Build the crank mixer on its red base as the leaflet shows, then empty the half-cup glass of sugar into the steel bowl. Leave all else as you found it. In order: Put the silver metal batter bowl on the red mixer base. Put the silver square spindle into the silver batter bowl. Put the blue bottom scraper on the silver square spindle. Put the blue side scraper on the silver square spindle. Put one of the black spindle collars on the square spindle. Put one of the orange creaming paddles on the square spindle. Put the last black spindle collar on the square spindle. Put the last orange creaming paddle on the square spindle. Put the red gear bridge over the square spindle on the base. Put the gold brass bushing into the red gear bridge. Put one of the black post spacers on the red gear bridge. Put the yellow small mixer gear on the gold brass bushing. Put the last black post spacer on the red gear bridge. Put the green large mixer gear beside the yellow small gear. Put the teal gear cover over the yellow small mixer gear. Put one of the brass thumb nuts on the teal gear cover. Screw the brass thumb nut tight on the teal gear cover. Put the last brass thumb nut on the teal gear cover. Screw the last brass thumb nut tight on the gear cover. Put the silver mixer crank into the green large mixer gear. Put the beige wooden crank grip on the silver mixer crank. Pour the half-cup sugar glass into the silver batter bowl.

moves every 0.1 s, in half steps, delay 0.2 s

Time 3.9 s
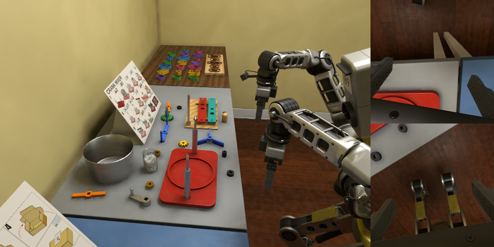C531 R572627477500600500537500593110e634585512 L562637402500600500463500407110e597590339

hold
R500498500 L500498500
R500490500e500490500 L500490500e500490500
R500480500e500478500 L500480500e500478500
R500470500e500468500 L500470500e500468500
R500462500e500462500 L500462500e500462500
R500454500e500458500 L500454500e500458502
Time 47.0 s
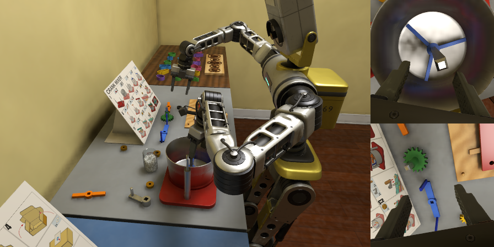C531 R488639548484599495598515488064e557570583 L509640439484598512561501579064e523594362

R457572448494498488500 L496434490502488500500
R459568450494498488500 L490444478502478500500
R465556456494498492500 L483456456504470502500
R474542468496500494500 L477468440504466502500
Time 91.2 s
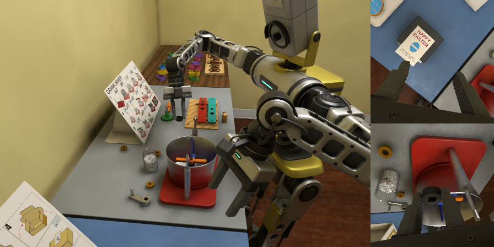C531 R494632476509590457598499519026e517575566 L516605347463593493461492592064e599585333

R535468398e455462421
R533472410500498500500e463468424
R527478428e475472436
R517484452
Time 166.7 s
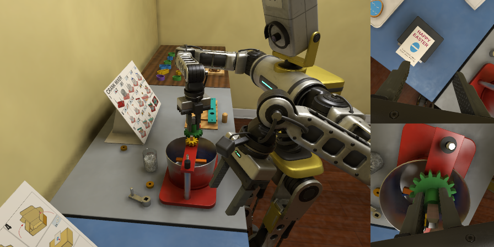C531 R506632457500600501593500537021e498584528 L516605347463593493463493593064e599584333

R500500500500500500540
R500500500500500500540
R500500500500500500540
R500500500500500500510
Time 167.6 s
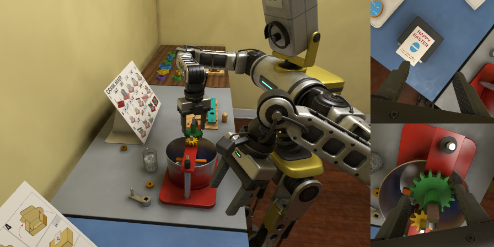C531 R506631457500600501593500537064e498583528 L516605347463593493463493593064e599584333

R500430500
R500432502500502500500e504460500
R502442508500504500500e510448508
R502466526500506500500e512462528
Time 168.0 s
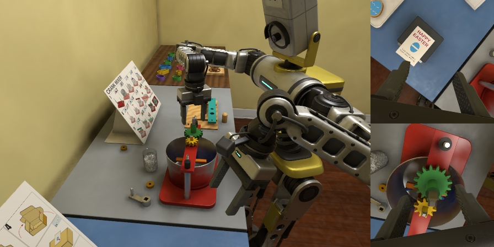C531 R505618457499600500593500537064e498576528 L516605347463593493463493593064e599584333

R501498548500506500500e511496550
R499522570500508500500e515518572
R499534588500510500500e527522592
R501538598500510500500
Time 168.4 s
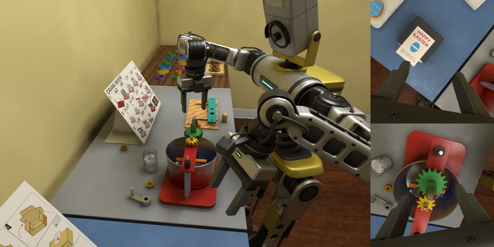C531 R506614465499600500595501532064e501573538 L516605347463593493463492593064e599584333

R503538600500510498500
R503538600500510498500
R501538600502510500500
R503538600502510500500
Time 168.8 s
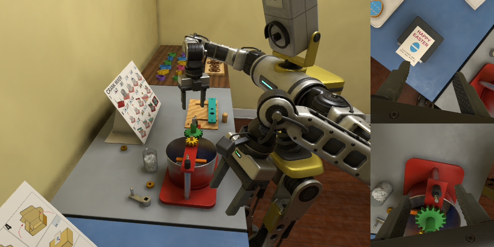C531 R506622486500600499597500525064e511579560 L516605347463593493463492593064e599584333

R505538598500510500500
R509538598500510500500
R513538598502510500500
R517538598502510500500
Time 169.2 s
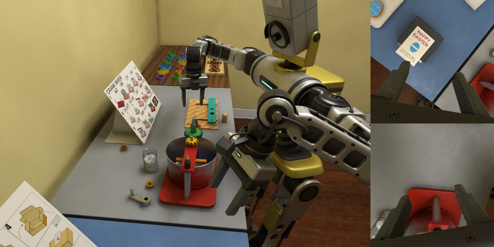C531 R506630507500600499598501517064e530585578 L516605347463593493463492593064e599584333

R521538598500510500500
R525540596500510500500
R531540592502510500500
R537538590502512500500
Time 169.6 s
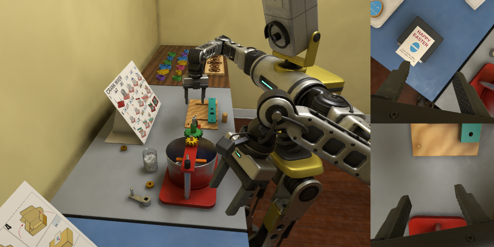C531 R510639529500600499600500510064e555586589 L516605347463593493463492593064e599584333

R543538588500512500500
R549540587500510500500e612488493
R553540585500510500500e602490483
R553538583500510500500e596484479
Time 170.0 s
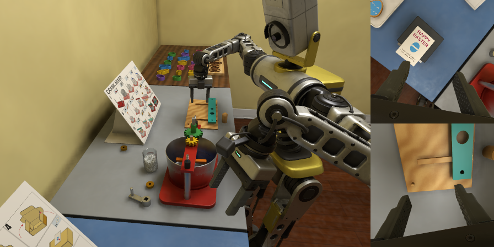C531 R519647549500600500600500502064e580583590 L516605347463593493463492593064e599584333

R555538581502510500500e582486475
R549534573502510500500
R539528558500508500500
R526518538
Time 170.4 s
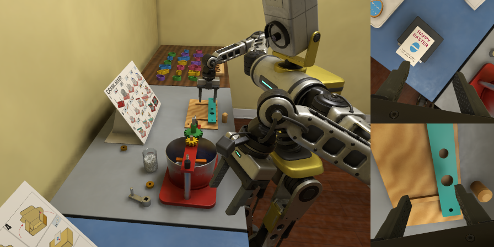C531 R530656566500600500600500494064e599580585 L516604347463593493463492593064e599584333

R512508516
hold
hold
R504520500500502498493
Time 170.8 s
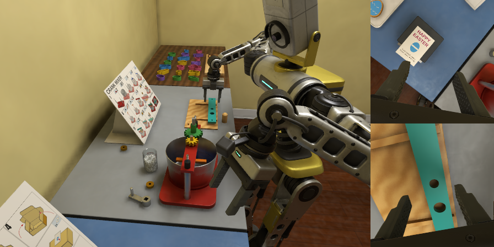C531 R535659573499600499600501492064e602579583 L516605347463593493463493593064e599584333

R506544500
R504552500e484514508
R502546500502500500500
R500536500
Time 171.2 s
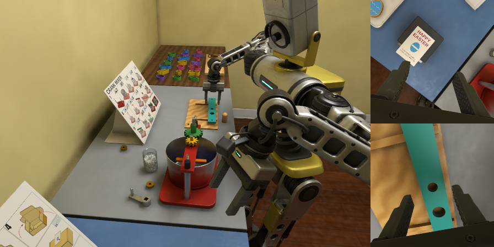C531 R536665573500600500600500491057e600581585 L516605347463593493463493593064e599584333

R500528500
R500516498
hold
R500500500
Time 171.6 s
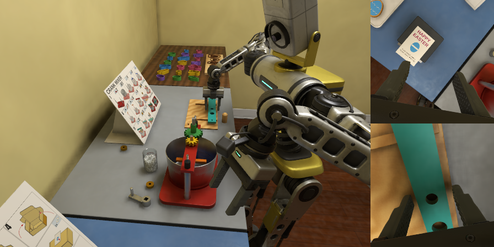C531 R536673573500600500600500491057e597582586 L516605347463593493463493593064e599584333

hold
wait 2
R500500500500500500460
R500500500500500500460
R500500500500500500460
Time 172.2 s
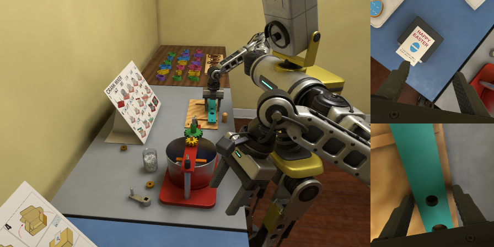C531 R536673573500600500600500491057e597582586 L516605347463593493463493593064e599584333

R500500500500500500490
R500488500500496500490
R498466498500490500490
R494450488500482500500
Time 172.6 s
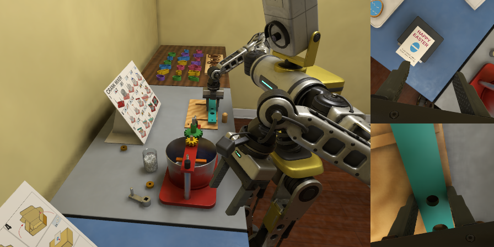C531 R536673573500600500600500491042e597581586 L516605347463593493463493593064e599584333

R488444474500472500500e506496496
R480444464500464500500e498498502
R478446460500462500500e484500504
R478450458500462498500e478502508
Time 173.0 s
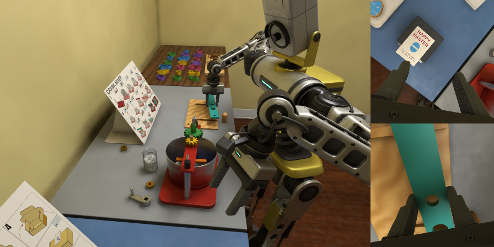C531 R534664570500600501600500505042e599580585 L516605347463593493463493593064e599584333

R478450458498464498500
R476448458498464500500
R477450456500464500500
R477450456500464500500
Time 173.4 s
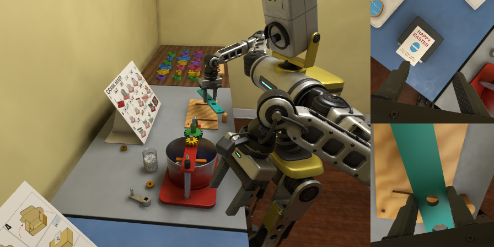C531 R529651560501600500593499536042e593580587 L516605347463593493463493593064e599584333

R477450456500462500500
R477450456500462500500
R479452456498464500500
R479452454498464500500
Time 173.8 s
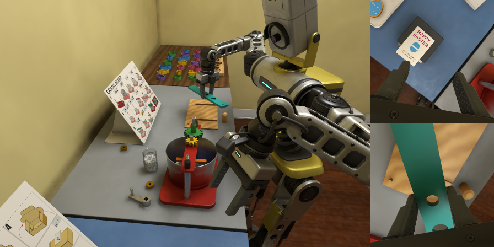C531 R525641552500600501582499558042e586581589 L516604347463593493463493593064e599584333

R477452452500464500500
R479454452500464500500
R481456450500464500500
R481458446500462500500
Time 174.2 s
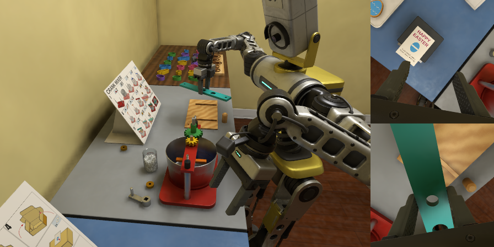C531 R519629540500600500560500580042e568584591 L516605347463593493463493593064e599584333

R481462444500462500500
R483464442500464500500
R487466440500464500500e414496471
R487468440498464500500e418488465
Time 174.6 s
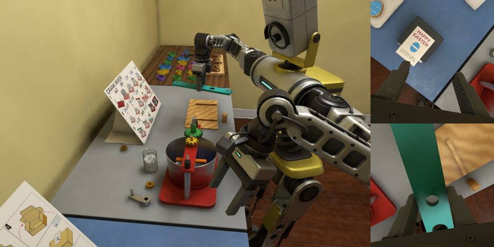C531 R516621530500600501538499592042e554585589 L516605347463593493463493593064e599584333

R487470438498464500500e418488459
R491474436500462500500e419490453
R491476434500462500500e423488449
R493480432500464500500e431482447
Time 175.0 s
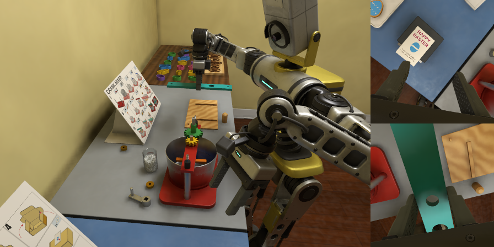C531 R513613515500600500508500600042e530583578 L516604347463593493463493593064e599584333

R495482432498464500500e443472447
R497484432498462500500e453462447
R497488430500464500500e453464443
R499490430500464500500e457466440
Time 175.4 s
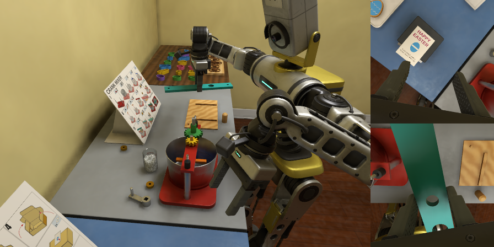C531 R512609500500600500479500598042e517577567 L516605347463593493463493593064e599584333

R499492430498462500500e463468438
R501496430498464500500e465476438
R501498430500464500500e465484434
R503500430500464500500
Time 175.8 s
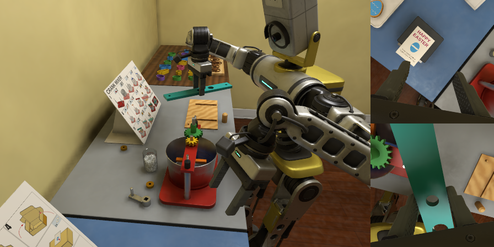C531 R511607485501600500453500588042e508571553 L516604347463593493463493593064e599584333

R503500430498464500500
R503500430498462500500
R503500430500462500500
R503500430500464500500
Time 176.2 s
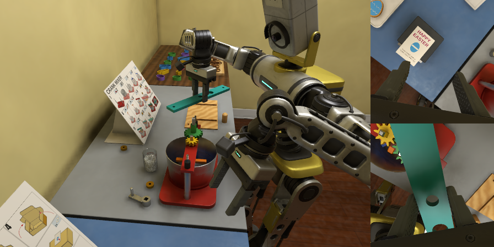C531 R512608470501600500431500572042e502569537 L516605347463593493463493593064e599584333

R503502430498464502500
R505504430498464502500
R505504430498464500500e497494432
R503508432500464500500
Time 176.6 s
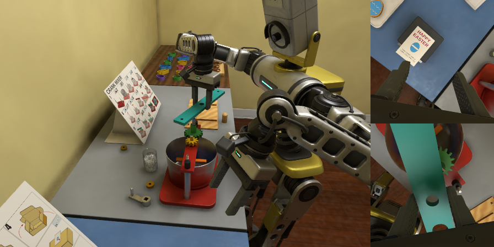C531 R513608456501600501415500553042e499570525 L516605347463593493463493593064e599584333

R501514434500464500500
R503524448498466500500
R502530472498474500500
R500526492498484500500
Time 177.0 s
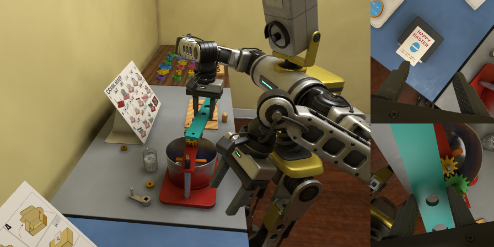C531 R513611440501600501403501524042e499571508 L516605347463593493463493593064e599584333

R500512498500492500500
R500502500
hold
hold
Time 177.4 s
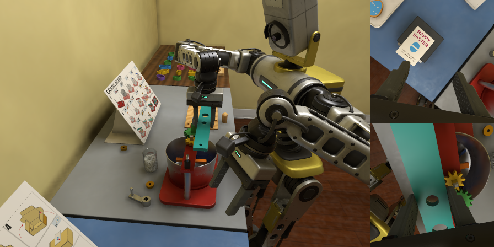C531 R514615438501600500401501514042e498573507 L516604347463593493463493593064e599584333

R486500510
R472502518498500502500
R466504522
R466504520498500500500
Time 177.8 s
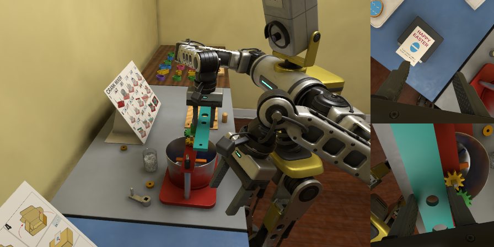C531 R512615439500600500401500513042e498573509 L516605347463593493463492593064e599584333

R470506518
R478510514
R488520508500500502500
R496530502
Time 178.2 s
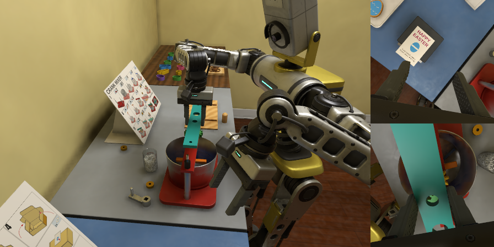C531 R505617443500600499401500513042e497575514 L516605347463593493463493593064e599584333

R500534500
R500532500
R500524500
R500516500
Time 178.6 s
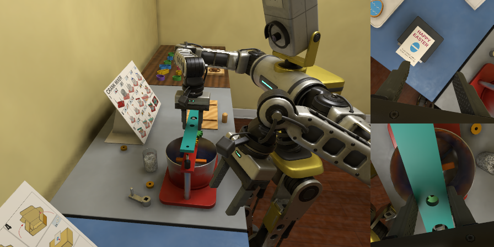C531 R504623443499600499401500513042e497579515 L516605347463593493463493593064e599584333

R500514500
R500512500
R500506500
hold
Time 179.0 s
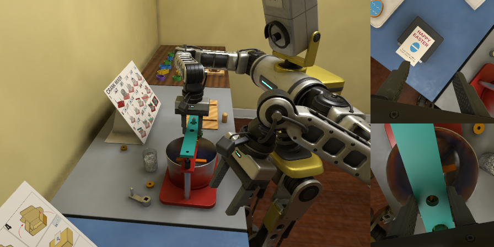C531 R504627443499600499401500513042e497581515 L516605347463593493463493593064e599584333

hold
R500508502
R498516502
R498514502
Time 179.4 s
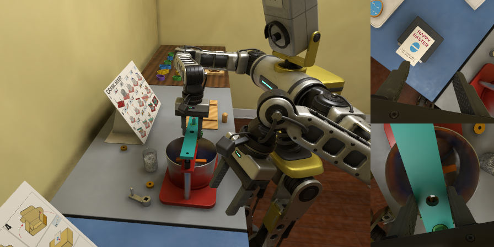C531 R504628444499600499401500513042e497581516 L516605347463593493463493593064e599584333

R498508504
R500504500
R502506498
R504504494
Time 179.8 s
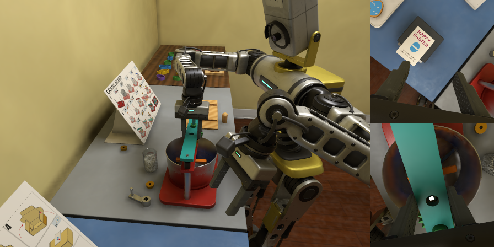C531 R503630444499600499401500513042e497582516 L516605347463593493463492593064e599584333

R504502494
R500500496
R494500498
R496500500
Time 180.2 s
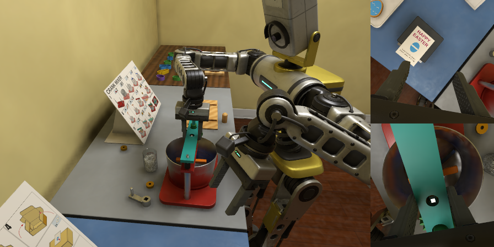C531 R504631443499600499401499513042e497583515 L516604348463593493463493593064e599584333

R502500502
R506500504
R506498504
R502498500
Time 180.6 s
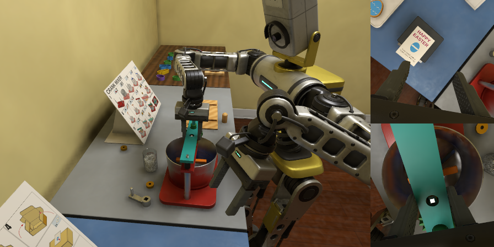C531 R504631444499600499401499513042e497583516 L516605347463593493463493593064e599584333

R500500500
R496500498
hold
R498502500
R502504500500502500500
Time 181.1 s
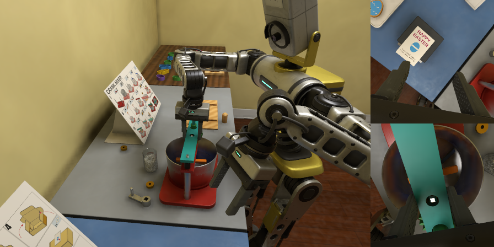C531 R504631443500600499401500513042e497583515 L516604347463593493463493593064e599584333

R502506500
R502508500
R500506500
R500502500
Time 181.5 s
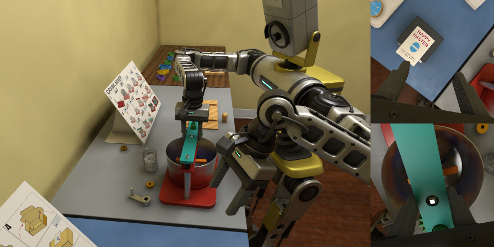C531 R504632443500600499401500514042e497583515 L516605347463593493463493593064e599584333

hold
hold
R500502500498500500522 L468498496498498508500
R500496500 L434496493494496518500
R500476500498504500500 L406494493492494526500
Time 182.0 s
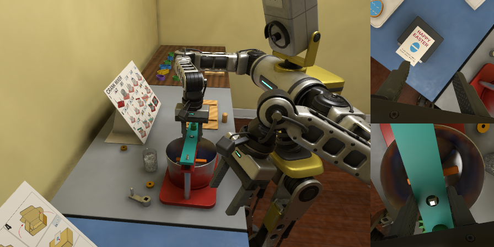C531 R504633443500600499401500514042e497584515 L515604347462592493463492593064e598584333

R498452504498510502500 L392492493490494532500
R494440518498522504500 L388486495488498536500e448498505
R490440536498532506500 L388484501486500538500e452500505
R485446550498536506500 L390478509486504538500e452500507
